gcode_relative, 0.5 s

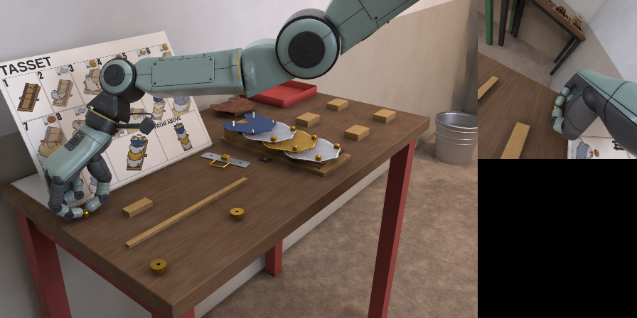R 570 526 806, 0 0 -100, 3 100 0, 0, tips 22 41 129, 25 66 131, 8 53 82, -13 49 73. Base. Camera -190 783 1277, 69 -58 -43, -65 -76 -1

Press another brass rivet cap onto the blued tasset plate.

G91 G1 X4.1 Y-52.3 Z31.3 A0.1 B-0.1 C-5.6 S0.0
M100 (thumb) 0.6 0.3 -0.4
M100 (middle) 0.1 1.1 -6.3
M100 (ring) 0.0 1.4 -4.1
